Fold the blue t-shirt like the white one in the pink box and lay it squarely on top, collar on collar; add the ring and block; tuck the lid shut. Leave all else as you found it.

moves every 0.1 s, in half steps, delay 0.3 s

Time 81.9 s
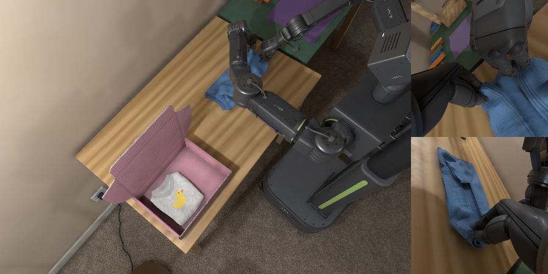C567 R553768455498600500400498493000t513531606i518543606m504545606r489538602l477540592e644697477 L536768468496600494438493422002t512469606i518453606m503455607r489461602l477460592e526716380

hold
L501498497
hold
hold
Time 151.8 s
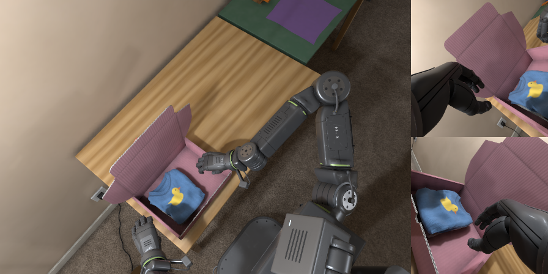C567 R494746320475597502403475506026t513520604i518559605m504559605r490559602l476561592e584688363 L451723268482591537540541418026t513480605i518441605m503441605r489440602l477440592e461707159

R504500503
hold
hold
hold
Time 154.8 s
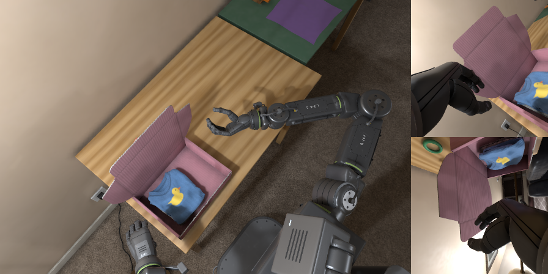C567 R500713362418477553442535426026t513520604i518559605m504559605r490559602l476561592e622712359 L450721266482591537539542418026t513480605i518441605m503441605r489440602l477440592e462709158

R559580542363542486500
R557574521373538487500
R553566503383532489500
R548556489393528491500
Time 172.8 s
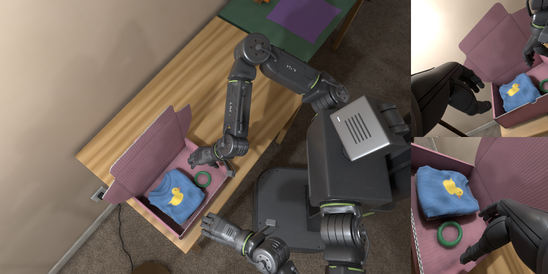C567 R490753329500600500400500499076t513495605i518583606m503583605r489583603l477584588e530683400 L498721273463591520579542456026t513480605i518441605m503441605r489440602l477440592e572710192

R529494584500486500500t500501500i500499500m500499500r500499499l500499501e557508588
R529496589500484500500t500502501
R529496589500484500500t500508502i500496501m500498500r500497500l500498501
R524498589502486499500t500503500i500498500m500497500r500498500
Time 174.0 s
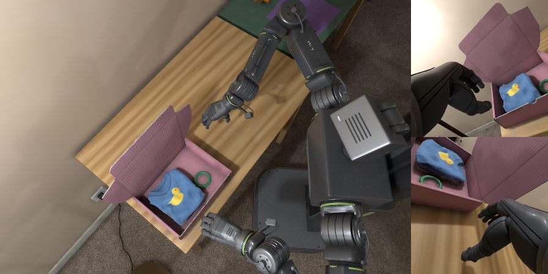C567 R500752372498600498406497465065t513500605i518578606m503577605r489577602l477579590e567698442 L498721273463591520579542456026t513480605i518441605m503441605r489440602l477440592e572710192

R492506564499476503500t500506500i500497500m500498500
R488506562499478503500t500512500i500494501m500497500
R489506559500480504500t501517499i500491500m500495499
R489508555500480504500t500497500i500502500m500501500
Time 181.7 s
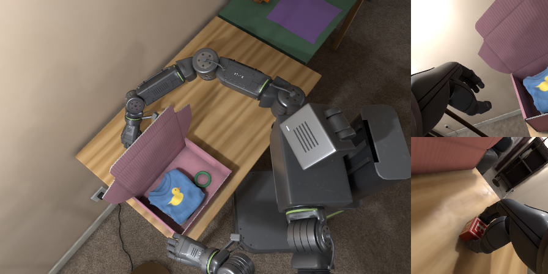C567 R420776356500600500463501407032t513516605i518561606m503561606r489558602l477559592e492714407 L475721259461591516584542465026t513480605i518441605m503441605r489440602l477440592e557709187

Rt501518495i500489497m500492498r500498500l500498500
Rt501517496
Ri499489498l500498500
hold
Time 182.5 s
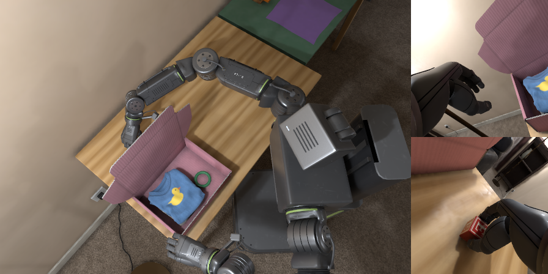C567 R420776356501600500463501407030t513518604i517561605m503561605r489554602l477556592e492714407 L475721259461591516584542465026t513480605i518441605m503441605r489440602l477440592e557709187

R513458513498502501500
R521462519498504501500
R526466525500508500500
R536470536500510500500
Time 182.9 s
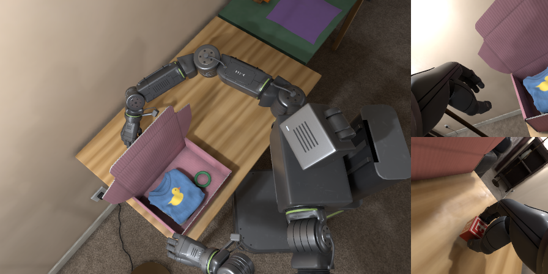C567 R421770358500600500462500407030t513518604i517561605m503561605r489554602l477556592e494711409 L475721259461591516584542465026t513480605i518441605m503441605r489440602l477440592e557710187

R545472545500510500500e543474550
R553474552500510500500
R560476557500510500500
R563478560499512498500
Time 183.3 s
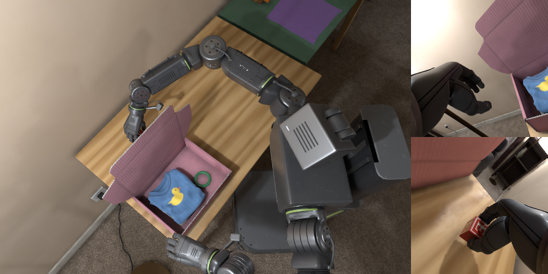C567 R428764365500600500457500410030t513518604i517561605m503561605r489554602l477556592e500707417 L475721259461591516584542465026t513480605i518441605m503441605r489440602l477440592e557709187

R564480562499514498500
R564482557499516498500
R563482554500518500500
R563482551502518499500
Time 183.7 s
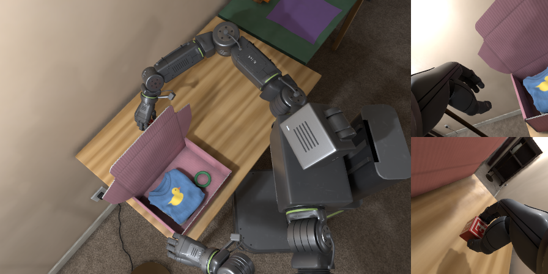C567 R439760375499600500450499414030t513518604i517561605m503561605r489554602l477556592e512705429 L475721260461591516584542465026t513480605i518441605m503441605r489440602l477440592e557709187

R562482547502520499500
R562486543499520498500
R563488540499520498500
R559488538499518498500
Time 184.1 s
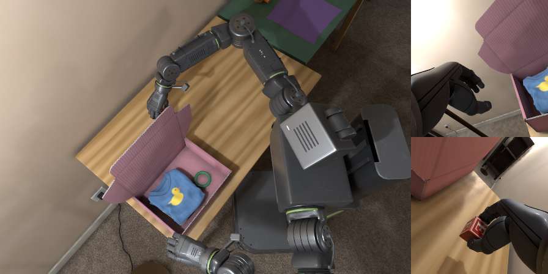C567 R450757385499600500439500420030t513518604i517561605m503561605r489554602l477556592e527706437 L475721260461591516584542465026t513480605i518441605m503441605r489440602l477440592e557709187

R557488534502518499500
R553490530502516499500
R549492527500514500500
R543494523499512498500
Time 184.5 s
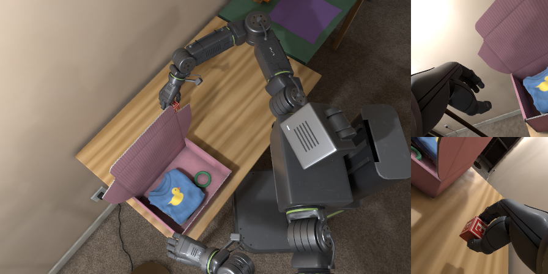C567 R459755391500600500431500427030t513518604i517561605m503561605r489554602l477556592e540711443 L475721260461591516584542465026t513480605i518441605m503441605r489440602l477440592e557709187

R537496520499510498500
R524498513
R512498505
hold
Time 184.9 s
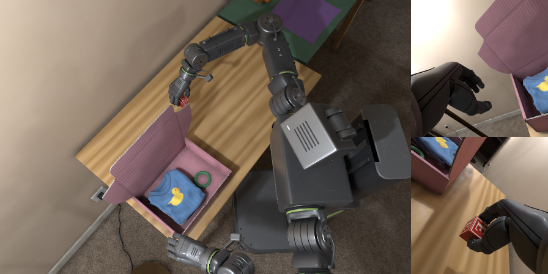C567 R467755395500600500426500433030t513518604i517561605m503561605r489554602l477556592e550716445 L475721260461591516584542465026t513480605i518441605m503441605r489440602l477440592e557709187

hold
hold
B499505494
B496515483
B494526471
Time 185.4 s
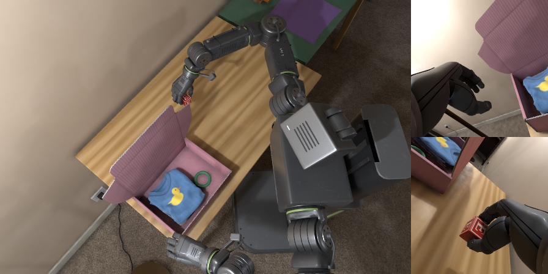C567 R469754396500600500425500434030t513518604i517561605m503561605r489554602l477556592e551717445 L475721260461591516584542465026t513480605i518441605m503441605r489440602l477440592e557709187

B492535460
B490544450
B489551442
B488557435
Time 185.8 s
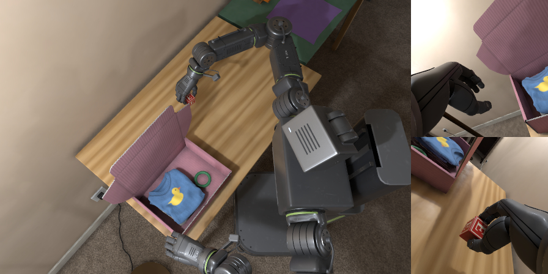C567 R476755395500600499421500439030t513518604i517561605m503561605r489554602l477556592e564717437 L474721259462591518581542460026t513480605i518441605m503441605r489440602l477440592e550710179

B488562429
B488565426
B487566425
B487566426
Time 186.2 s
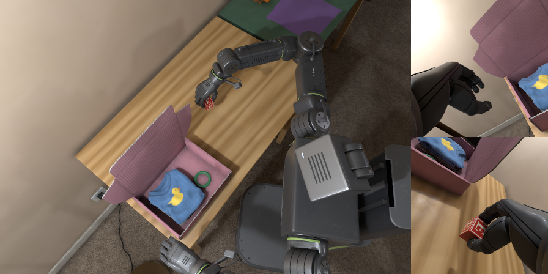C567 R497755390500600500411500454030t513518604i517561605m503561605r489554602l477556592e593717413 L470721256466591525573542446026t513480605i518441605m503441605r489440602l477440592e529709163

B488564428
B489559433
B489553439
R501500502500502500500 B490546447
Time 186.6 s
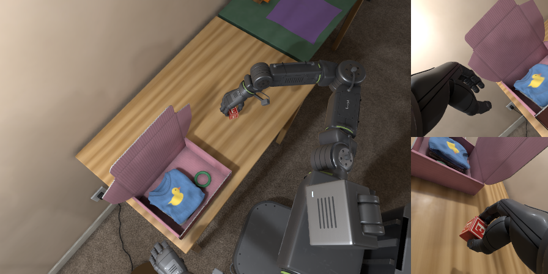C567 R524754375500600500403500478030t513518604i517561605m503561605r489554602l477556592e619717379 L464721252473591533557542430026t513480605i518441605m503441605r489440602l477440592e501709149

B492537457
B494528468
B495518479
B498508491
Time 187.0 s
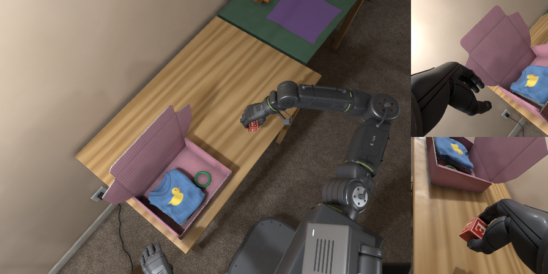C567 R537754364500600500400500493030t513518604i517561605m503561605r489554602l477556592e634717351 L460721251478591536546542422026t513480605i518441605m503441605r489440602l477440592e480709144

hold
Rt500517495m501493498
hold
hold
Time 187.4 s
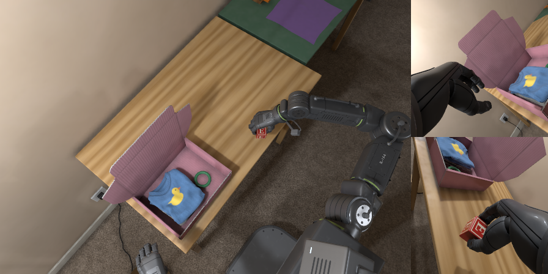C567 R541754360500600500400500498030t513518604i517561605m503561605r489554602l477556592e636717345 L459721251480591537542542420026t513480605i518441605m503441605r489440602l477440592e474709143

hold
hold
hold
R490498494500502500500
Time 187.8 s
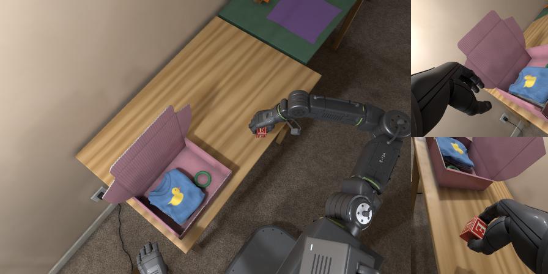C567 R541754360500600500400500498030t512518604i517560605m504561605r489554602l477556592e636717345 L459721252480591537542542420026t513480605i518441605m503441605r489440602l477440592e475709143

R479494486500506500500
R471492481500508500500
R465492479500510500500
R462494478501510502500
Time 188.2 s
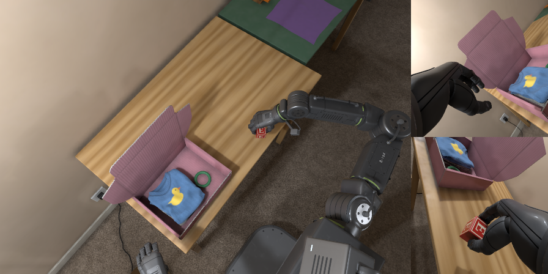C567 R539754359500600500400500500030t512518604i517560605m504561605r489554602l477556592e635716345 L459721252480591537542542420026t513480605i518441605m503441605r489440602l477440592e475709143

R459494476501510502500
R454492476501512502500
R451492473500512500500
R449492474500514500500
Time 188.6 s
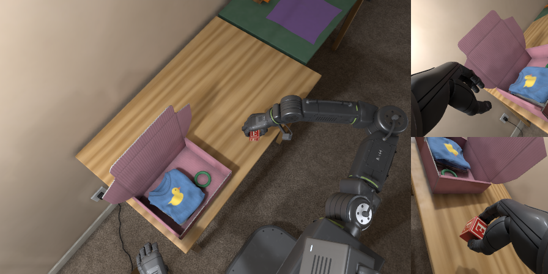C567 R533753356500600500400500506030t512518604i517560605m504561605r489554602l477556592e630713348 L459721252480591537542542420026t513480605i518441605m503441605r489440602l477440592e475709143

R446494473500514500500t502517496
R442494473501514502500
R439494472501514502500e433466518
R437496471501516502500e429462515
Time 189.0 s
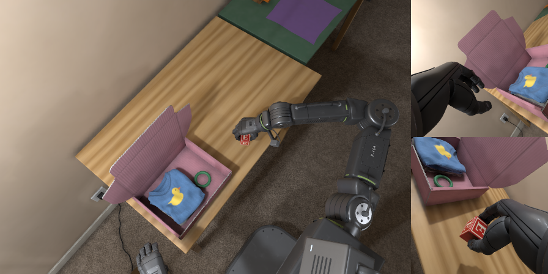C567 R522752351500600500401500515030t512518604i517560605m504561605r489554602l477556592e621709352 L459721252480591537542542420026t513480605i518441605m503441605r489440602l477440592e475709143

R437496471500518500500e421466512
R432498471500518500500e418470510
R429498470500518500500
R424500473501518502500
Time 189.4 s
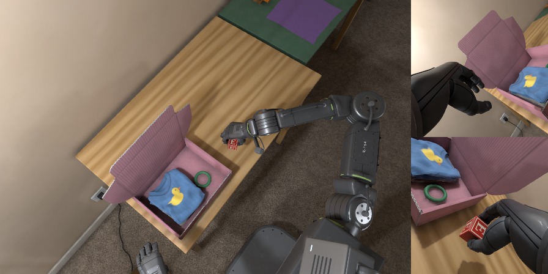C567 R512752346500600500403500524030t513518604i517560605m504561605r489554602l477556592e608702355 L459721252480591537542542420026t513480605i518441605m503441605r489440602l477440592e475709143

R424500473501518502500
R424502473501518502500
R425502475501518502500
R428504478501518502500
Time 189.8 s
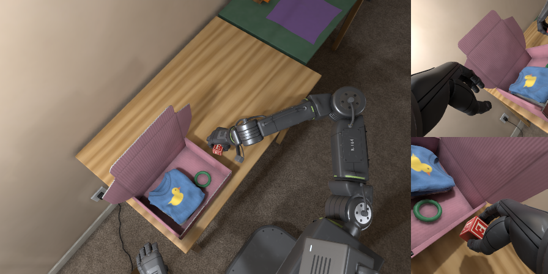C567 R498752342501600500406501535030t513518604i517560605m504561605r489554602l477556592e592698356 L459721252480591537542542420026t513480605i518441605m503441605r489440602l477440592e475709143

R434506479501518502500e419488480
R442506482501518502500
R450508485501518502500
R459522485500516500500
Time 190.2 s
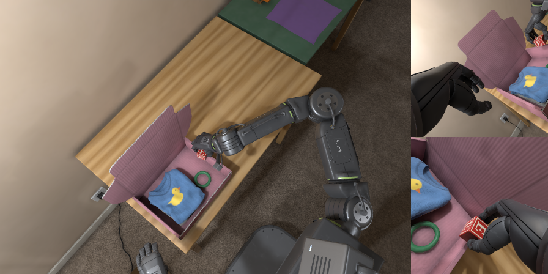C567 R483753337500600500412500547030t513518604i517560605m504561605r489554602l477556592e576696353 L459721252480591537542542420026t513480605i518441605m503441605r489440602l477440592e475709143

R464536487500514500500
R470550490500510500500
R479554495501508502500
R489554496501506502500
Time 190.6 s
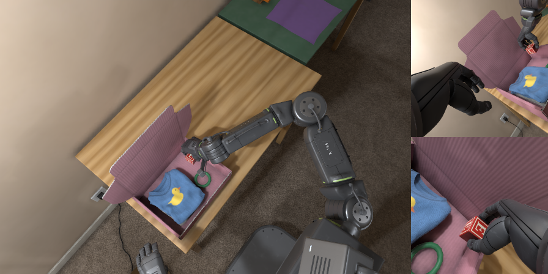C567 R476756335501600500416501555030t513518604i517560605m504561605r489554602l477556592e565696350 L459721251480591537542542420026t513480605i518441605m503441605r489440602l477440592e475709143

R495550498e480524496
R500546500499504503500e485518496
R500542500e487518497
R500538500500502500500
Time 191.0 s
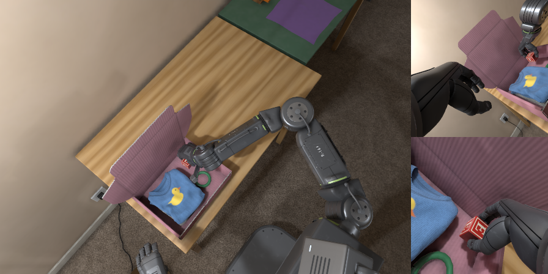C567 R472766334500600500419500558030t513518604i517560605m504561605r489554602l477556592e559701349 L459721252480591537542542420026t513480605i518441605m503441605r489440602l477440592e475709143

R501534502
R503522501
hold
hold
